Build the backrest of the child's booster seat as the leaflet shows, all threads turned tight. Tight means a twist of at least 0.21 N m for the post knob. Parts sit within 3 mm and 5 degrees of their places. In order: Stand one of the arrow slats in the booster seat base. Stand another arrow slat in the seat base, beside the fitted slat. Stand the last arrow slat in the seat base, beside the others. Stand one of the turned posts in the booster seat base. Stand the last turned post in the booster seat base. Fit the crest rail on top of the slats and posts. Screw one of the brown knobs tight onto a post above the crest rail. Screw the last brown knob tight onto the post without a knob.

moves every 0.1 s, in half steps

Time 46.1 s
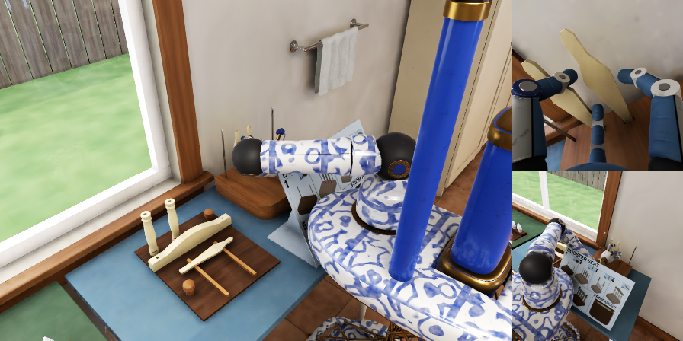C534 R491685564432507573537589526059t500462647i533519647m468519646e495633463

R501494498472502477500
R501494498471502475500
R504492495472502473500
R509488493472500473500
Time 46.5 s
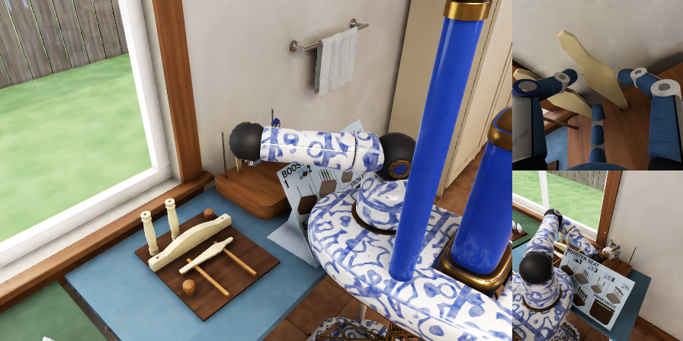C534 R491684563437535569554584507059t500462647i533519647m468519646e495620460

R512484490474496472500e511422500
R516480485476494472500
R524474475482492474500
R518472462492498480500
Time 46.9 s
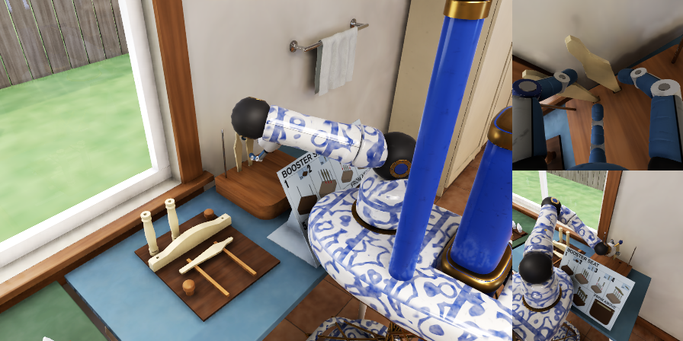C534 R495680559443558559570572497059t500462647i533519647m468519646e498604459

R491474443509518488500
R467476426518534492500
R458478417517536493500
R455480414512530496500
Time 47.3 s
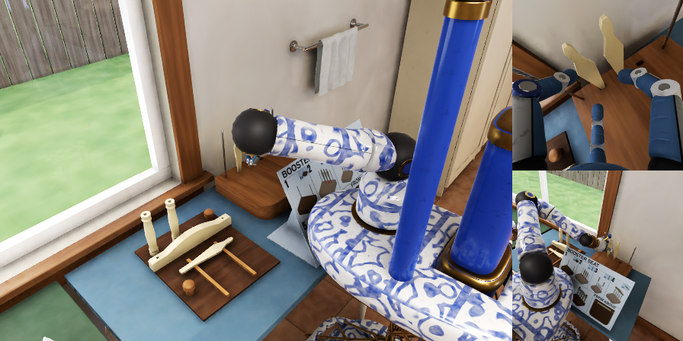C534 R491675545460556573574567489059t500462647i533519647m468519646e500601429

R454482409505526498500
R458484404501526498500
R463486402495524496500
R466488399491522495500
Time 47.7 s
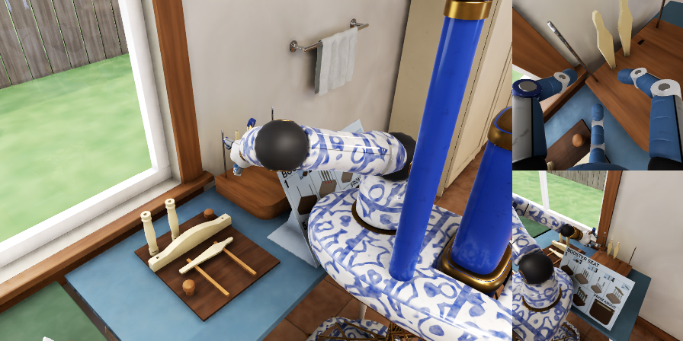C534 R483672525476556579572565475059t500462647i533519647m468519646e513593407

R474490395486522493500
R480492395479522493500
R487494395472520490500e551420525
R489496396464518487500
